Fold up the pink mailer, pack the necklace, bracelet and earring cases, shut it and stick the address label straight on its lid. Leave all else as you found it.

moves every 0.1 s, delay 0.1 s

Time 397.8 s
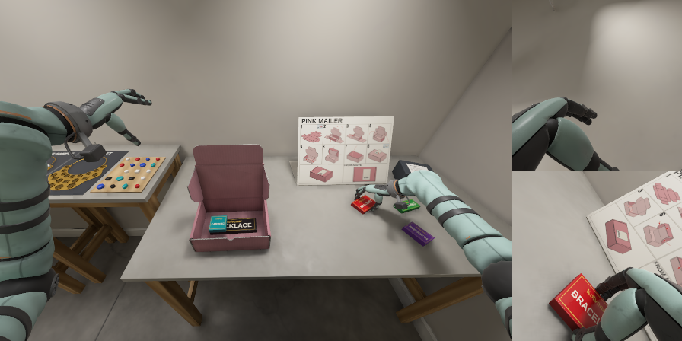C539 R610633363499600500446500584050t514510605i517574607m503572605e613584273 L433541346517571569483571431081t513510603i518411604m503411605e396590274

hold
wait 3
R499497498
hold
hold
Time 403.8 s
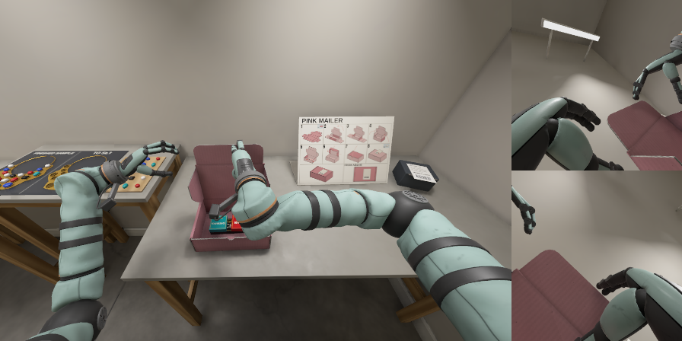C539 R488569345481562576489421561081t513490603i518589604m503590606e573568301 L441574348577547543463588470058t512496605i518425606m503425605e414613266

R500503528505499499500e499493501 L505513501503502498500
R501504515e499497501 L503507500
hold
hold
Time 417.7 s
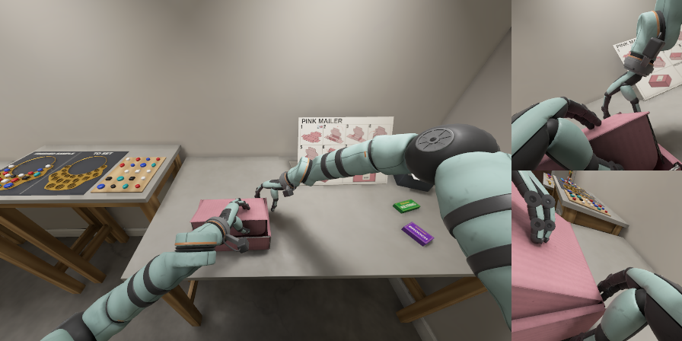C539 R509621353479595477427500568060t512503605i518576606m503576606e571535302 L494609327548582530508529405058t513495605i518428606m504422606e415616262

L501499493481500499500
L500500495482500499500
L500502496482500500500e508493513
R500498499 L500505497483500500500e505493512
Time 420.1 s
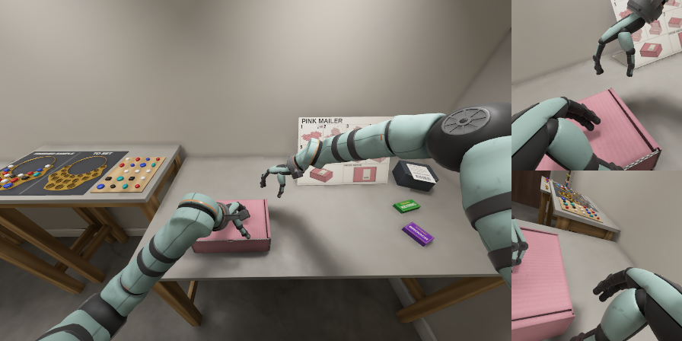C539 R515608357478595478428500569060t512503605i518576606m503576606e572527299 L494610323549587492507488401061t513497605i518424606m503424605e423613270

R526506511508513499500t500511500i500489500m500488500 L487488499504523505500
R528508517510514499500t500510500i500489500m500489500 L485489501504525505500
R524508517510512499500t500504500i500495500m500494500 L484491503504526504500e487491504
R517506513509509498500t500502500i500496500 L484492504505526503500e491493503
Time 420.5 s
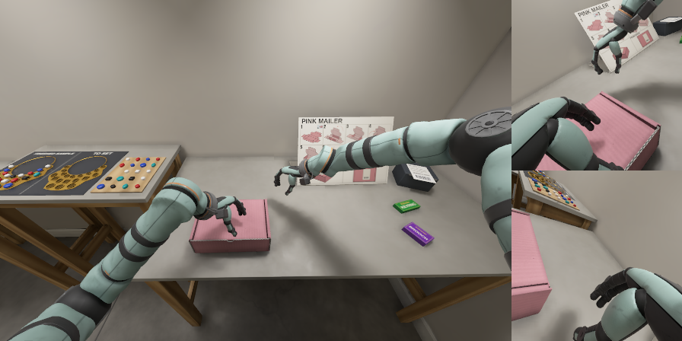C539 R526612364477597494442491581036t512514605i518564606m503563606e580528297 L487606323538591482472493404061t513497605i518424606m503424605e415607273

R508504506505505499500t500503500 L483493505505526503500e492492504
R502500501t501504499i500496499m500498499 L481494506505526503500
Rt500502500i500499500m500499500 L480496507505526502500
Rt500501500 L480496508505526501500
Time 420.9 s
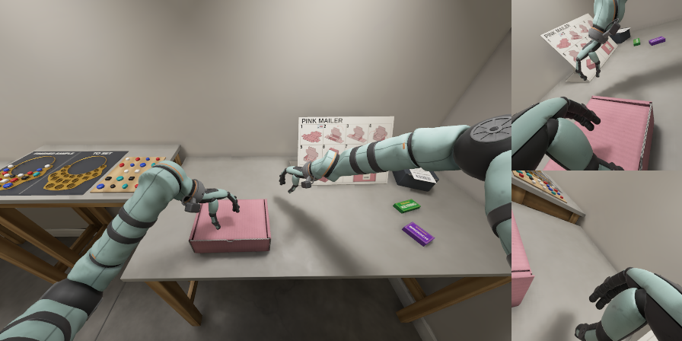C539 R529614367478597502448486584030t513517604i518560605m503560605e583530297 L479603325526594476437497423061t513497605i518424606m503424605e411603274

L478497509506526501500e499491508
L476498510506526502500e501490509
L475499511506526502500
R500498499 L474499511506526501500
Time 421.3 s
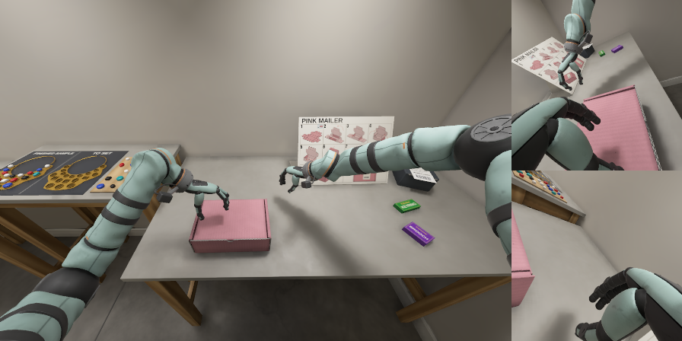C539 R529614367478597502448487584030t513518605i518561606m503560606e583530297 L467603330513596476409502458061t513497605i518424606m503424605e409597278

L474500510506523501500
L477499509505519501500
L487498505503511501500
L496499501501504500500
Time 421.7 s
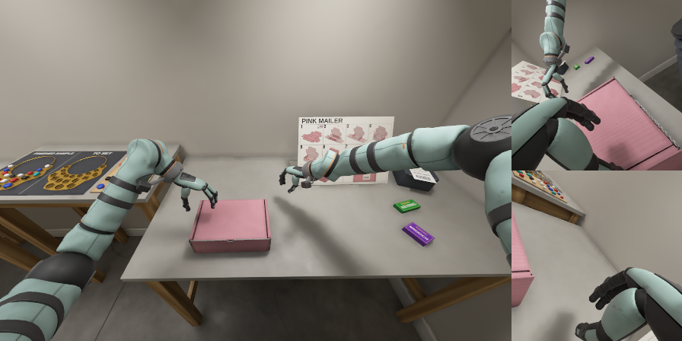C539 R529614367478597502448487584030t513518605i518561606m503560606e583530297 L458603335506598480401503484061t513497605i518424606m503424605e408592281

L500499499
hold
hold
hold
B501496496
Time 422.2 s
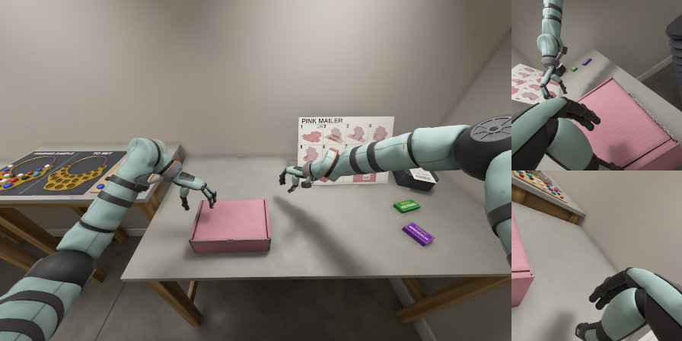C539 R529613367478597502448487584030t513518605i518561606m503560606e583530297 L458604335506598480401503486061t513497605i518424606m503424605e408592281

B504485485
B508471470
B511458457
R509501501500500501500 B512450449
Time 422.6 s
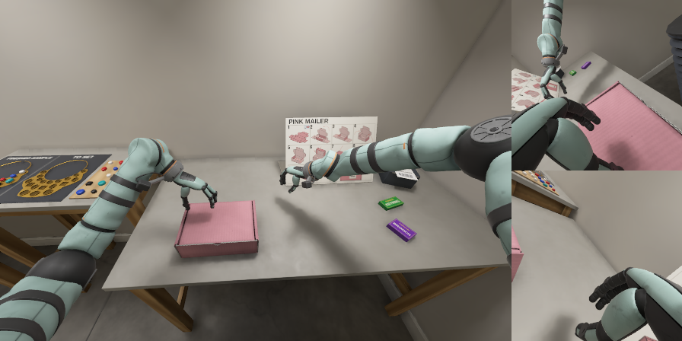C539 R531613367479598502448487584030t513518605i518561606m503560606e582530298 L459604335507598480401504486061t513497605i518424606m503424605e408592280

B513447445
B512449447
B510457456
R495496496 B508469468
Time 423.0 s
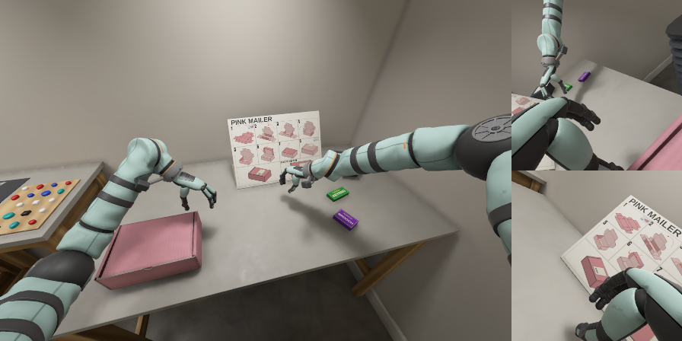C539 R529614366477597502448486584030t513518605i518561606m503560606e577529296 L457604334505598479401503486061t513497605i518424606m503424605e402592278

B504484482
hold
L494499498
hold
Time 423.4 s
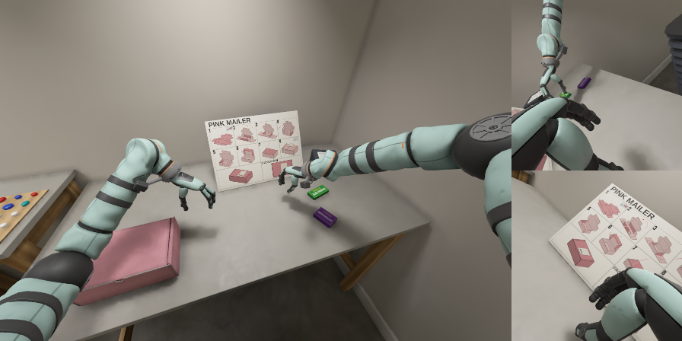C539 R528613366478597502447486584030t513518605i518561606m503560606e581529296 L457603334506598480401503486061t513497605i518424606m503424605e406592281

hold
hold
hold
hold
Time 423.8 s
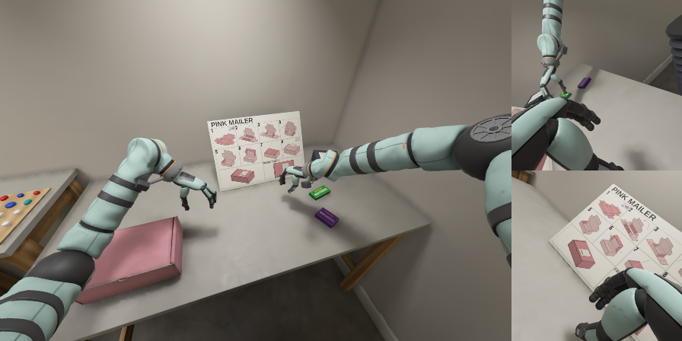C539 R529614367478597502448487584030t513518605i518561606m503560606e582530297 L458604335506598480401503486061t513497605i518424606m503424605e407592281

hold
hold
R503498499501501500500
R518498502506506499500
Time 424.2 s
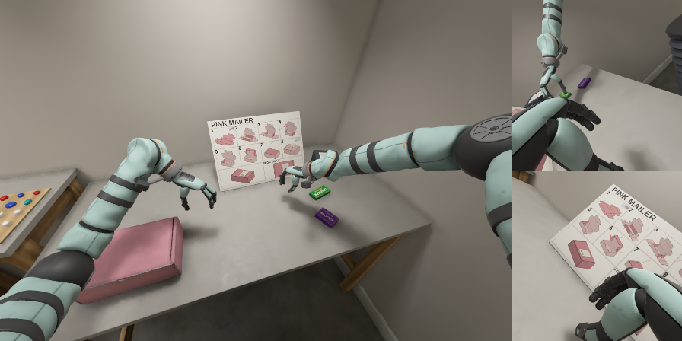C539 R530613367478598502448486584030t513518605i518561606m503560606e583530297 L458604335506598480401503486061t513497605i518424606m503424605e408592281

R535497505511511499500
R548496508516515499500
R554496511518517498500
R555497515518518498500e532523486
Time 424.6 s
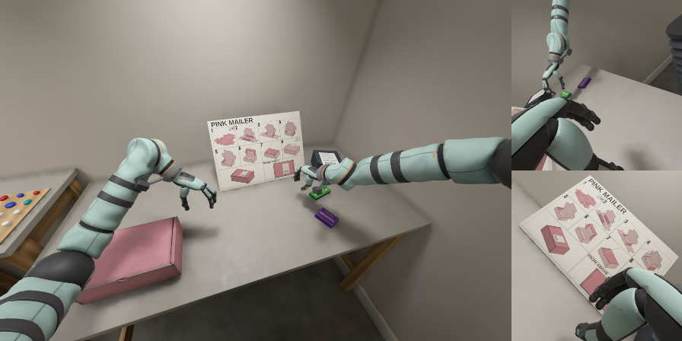C539 R549612372483595528466468588030t513518605i518561606m503560606e599534290 L458603335506598480401503486061t513497605i518424606m503424605e407592281

R553498519518519499500
R552498523517519500500
R551499525515520500500e508528498
R550500525514520501500e500526503
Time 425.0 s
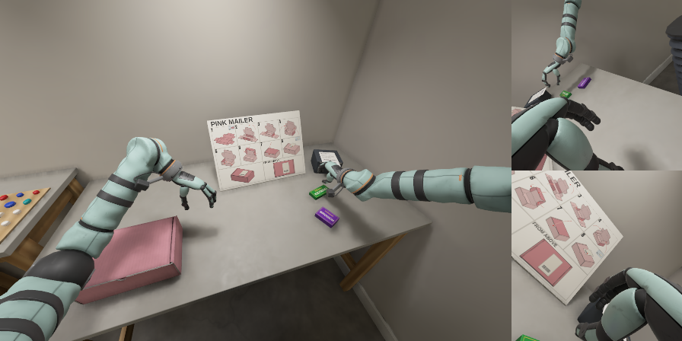C539 R570612381494586551488449585030t513518605i518561606m503560606e607543286 L458603335506598480401503486061t513497605i518424606m503424605e407592281

R545501524513518501500e495526506
R530504524509513501500
R513505523505506500500
R503503514
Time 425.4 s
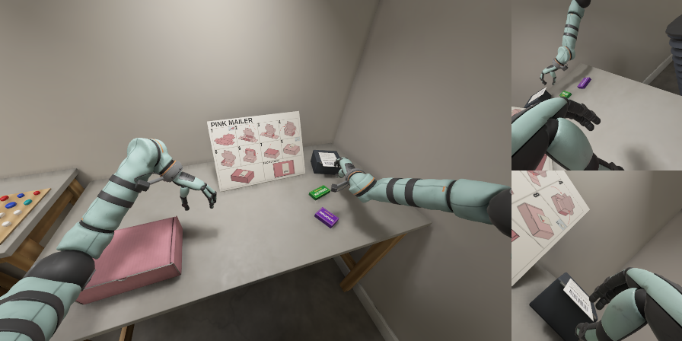C539 R587613393506577563507436577030t513518605i518561606m503560606e605553288 L458603335506598480401503486061t513497605i518424606m503424605e407592281

R498500504
hold
hold
hold
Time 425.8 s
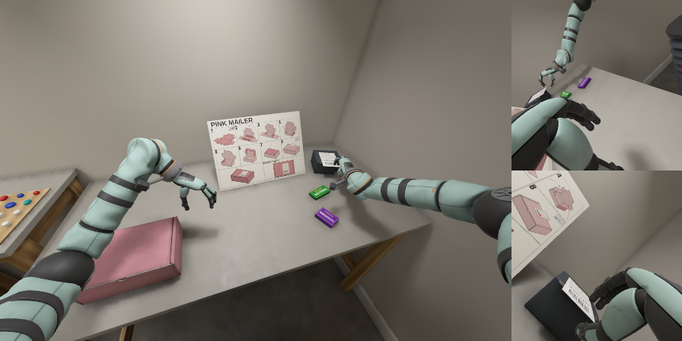C539 R588614395507577564508436576030t513518605i518561606m503560606e603556290 L458603335506598480401503486061t513497605i518424606m503424605e407592281

hold
hold
R499498500
hold
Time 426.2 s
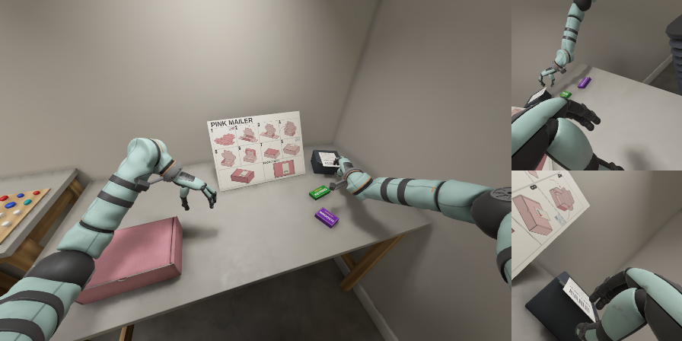C539 R588614395507577564508436576030t513518605i518561606m503560606e603556290 L458604335506598480401503486061t513497605i518424606m503424605e407592281

hold
hold
R496502498
R493505498
R495503499
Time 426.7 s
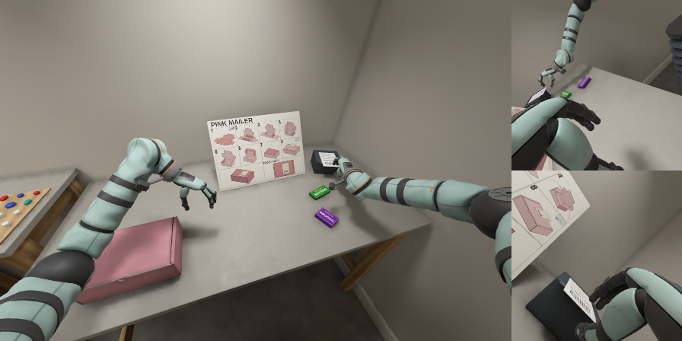C539 R586615395507577564507436576030t513518605i518561606m503560606e602557290 L458603335506598480401503486061t513497605i518424606m503424605e407592281

hold
hold
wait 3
R500497498
hold
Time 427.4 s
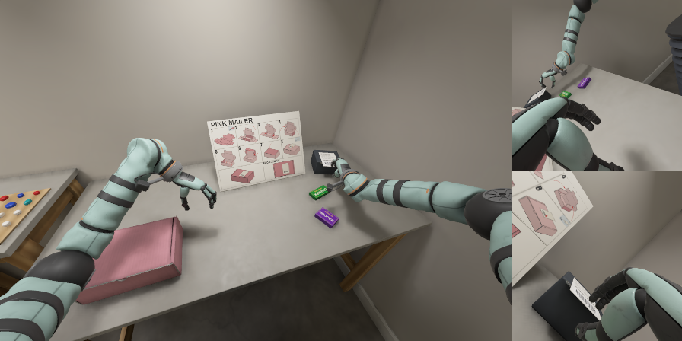C539 R586616396507577564508436576030t513518605i518561606m503560606e602558290 L458603335506598480401503486061t513497605i518424606m503424605e407592281

hold
hold
R501499506
R501499513
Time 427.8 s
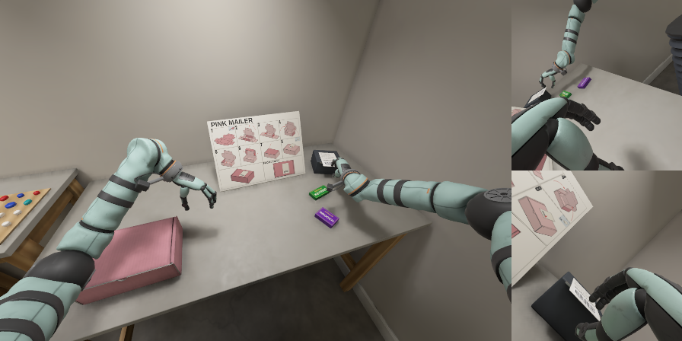C539 R586616396507577564508436576030t513518605i518561606m503560606e602557290 L458603335506598480401503486061t513497605i518424606m503424605e407592281

R501499516
R501499516
R501499516
R501498515
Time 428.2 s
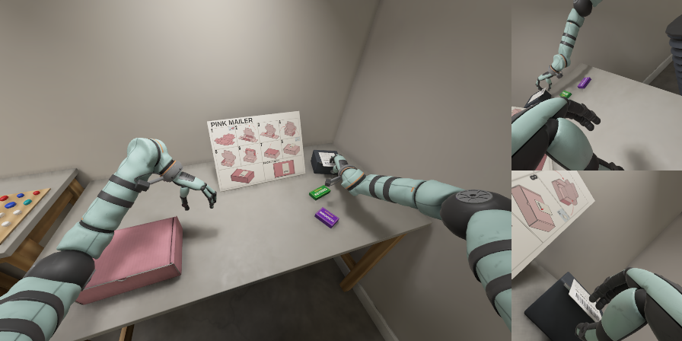C539 R587617403506577564508436576030t513518605i518561606m503560606e596561293 L458604335506598480401503486061t513497605i518424606m503424605e407592281

R501498508
hold
hold
hold
hold
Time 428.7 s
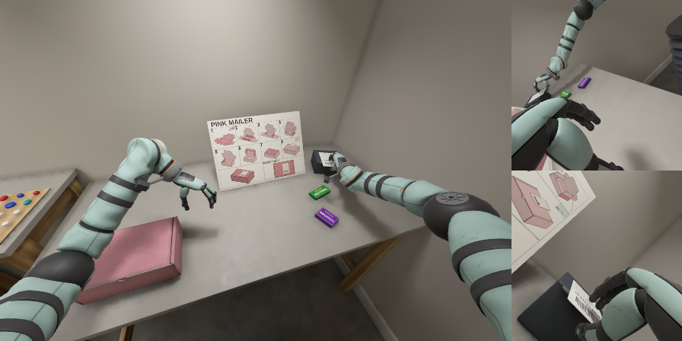C539 R587617407507577564508436576030t513518605i518561606m503560606e591565295 L458603335506598480401503486061t513497605i518424606m503424605e407592281

Rt500503500i500496500m500496500
Rt500506500i500494500m500494500
Ri500494500m500494500
Rt500505500i500494500m500494500
Rt500505500i500494500m500494500
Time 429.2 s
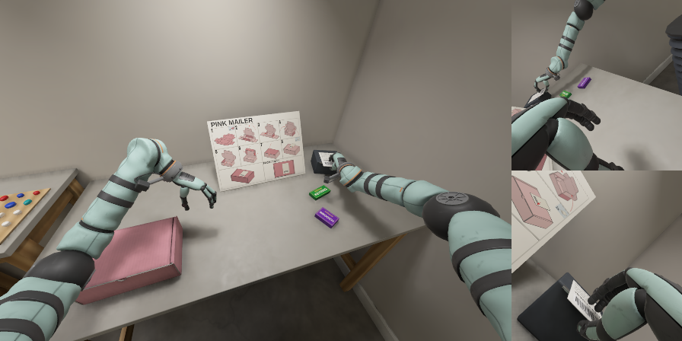C539 R587617407507577564508436576020t513523605i518555606m503555606e591565295 L458603335506598480401503486061t513497605i518424606m503424605e407592281

Rt500504500i500494500m500494500
Rt500505500i500494500m500494500
Rt500505500i500494500m500494500
Rt500506500i500493500m500498499
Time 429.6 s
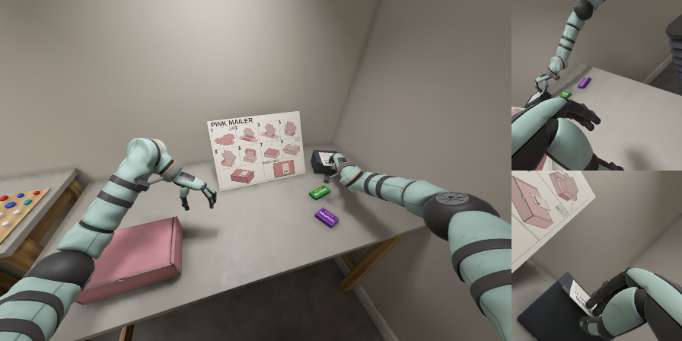C539 R587617407507577564508436576010t513526605i518549606m503549606e591565295 L458603335506598480401503486061t513497605i518424606m503424605e407592281

Rt500504499i500496499m501496498
Rt501509497i499494497m501495497
hold
hold
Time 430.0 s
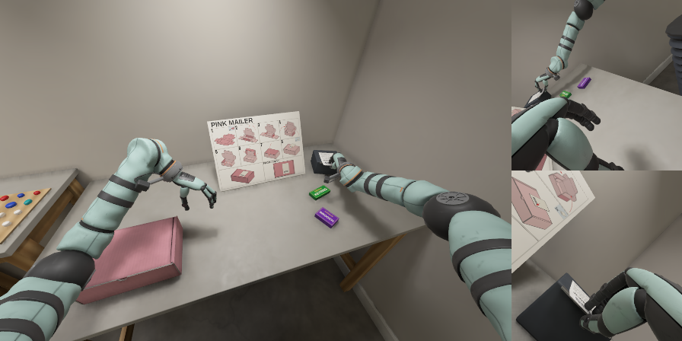C539 R587616407507576564507435576005t513529605i518546606m504548606e592565296 L458604335506598480401503486061t513497605i518424606m503424605e407592282

Rt500505498
Rt500505498
Rt500506498i500494498m500495498
Rt500507498
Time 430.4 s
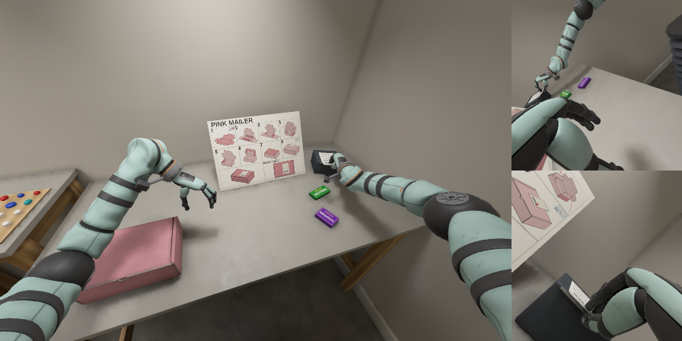C539 R587616407507576564507435576003t513530604i517545605m504547605e592565296 L458604335506598480401503486061t513497605i518424606m503424605e408592282

Rt500508497i500493497
Rt501509497i499492497
Rt501510497m500494498
Rt501510497i499491496m500493497
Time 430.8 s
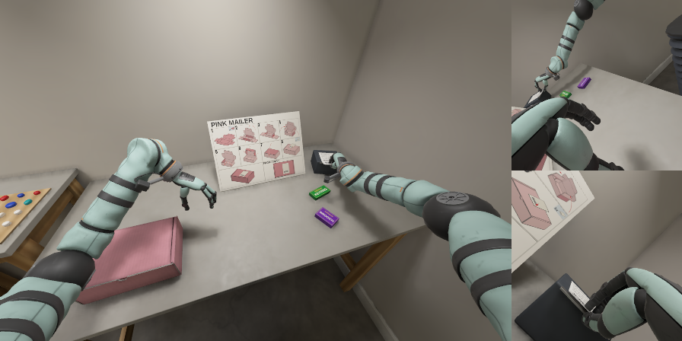C539 R587616407507576565507435576002t513532603i517545605m503547606e592565296 L458604335506598480401503486061t513497605i518424606m503424605e408592282

Rt501511497i500490496
R499501498t501511496i500489495
R499498494
R498494488m501492496e508487498
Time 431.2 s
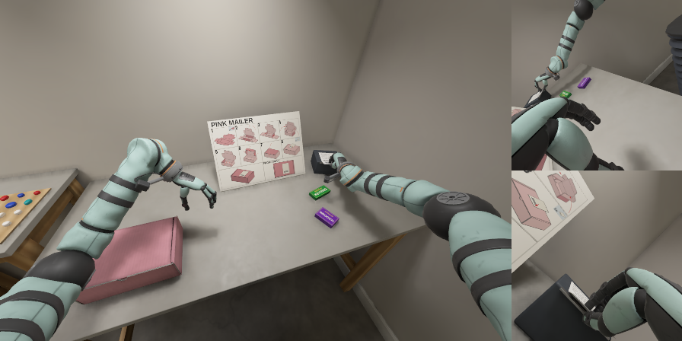C539 R587616407507576565507435576000t513534603i519545605m503547606e592565296 L458604335506598480401503486061t513497605i518424606m503424605e408592282

R497487481
R498478477
R498473476498500500500m500496499
R497470475497500501500
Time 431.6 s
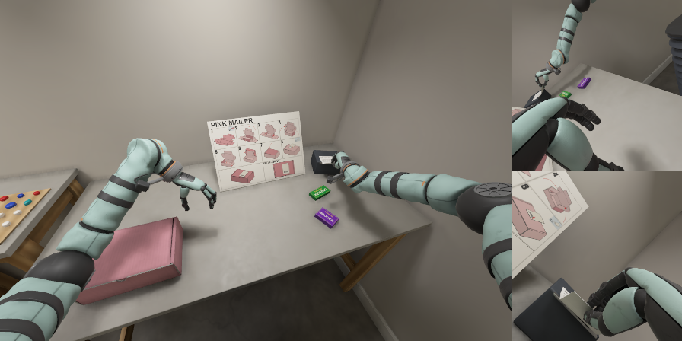C539 R586610400507576564508436576000t513534603i519543604m504544604e599556293 L458604335506598480401503486061t513497605i518424606m503424605e407592281

R497467474496499501500e516464486
R497466474495499500500e512463486
R497467474495500500500t502511496i498492497m500496498e511469485
R497471477496500501500e509473485
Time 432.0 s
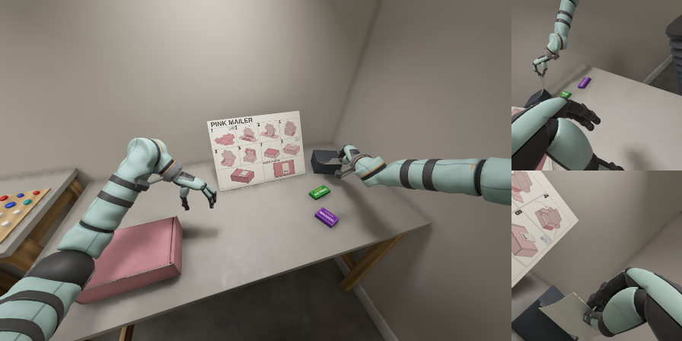C539 R585596388506580560508440580000t512534603i519542604m504544605e607540285 L458603335506598480401503486061t513497605i518424606m503424605e407592281

R498482486
R500493495499500500500
R500498500
hold
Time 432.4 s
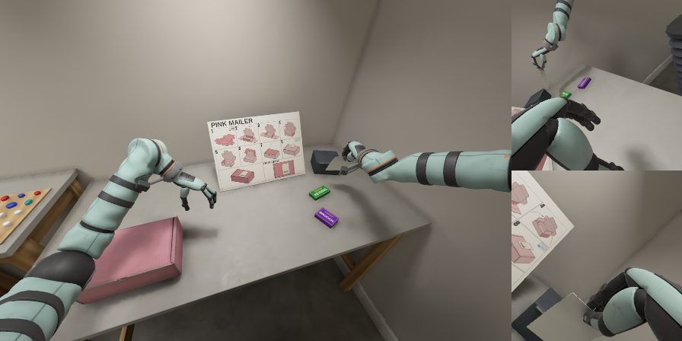C539 R585591384506582557508443581000t512534603i518542604m503543605e610533281 L458604335506598480401503486061t513497605i518424606m503424605e407592282

hold
hold
hold
R499497498
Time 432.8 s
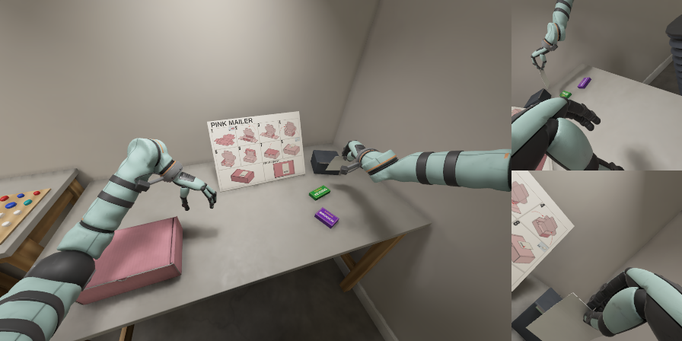C539 R585591384506582557508443581000t512534603i518542604m503543605e610533281 L458604335506598480401503486061t513497605i518424606m503424605e407592282

hold
R500498499
hold
hold
B498502499
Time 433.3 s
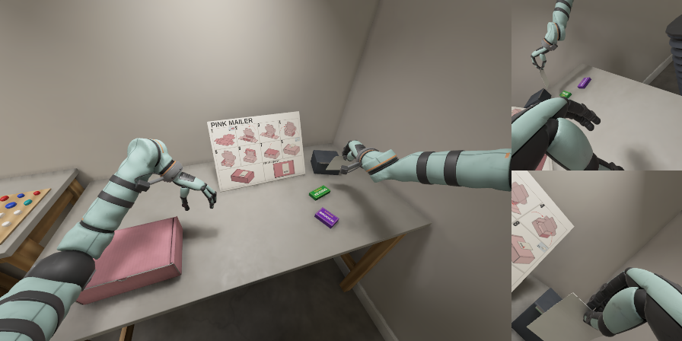C539 R585590384506582557508443582000t512534603i518542604m503543605e610533281 L458604335506598480401503486061t513497605i518424606m503424605e407592281

B493508495
B486516489
B479525484
B473533480
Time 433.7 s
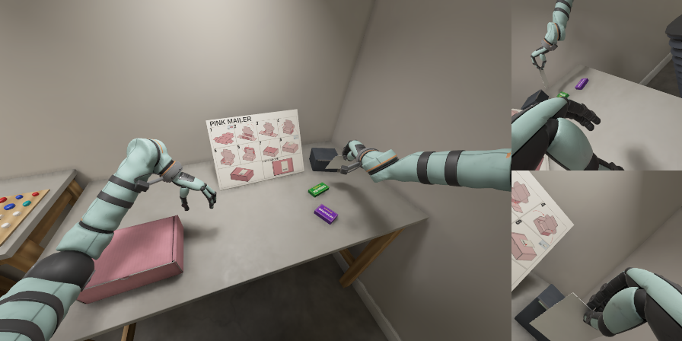C539 R584591383505582557508443582000t512534603i518542604m503543605e609532281 L457604334506598479401503486061t513497605i518424606m503424605e407592280

B468539476
B464544473
B462548471
Rt503512496i499491496 B460550470
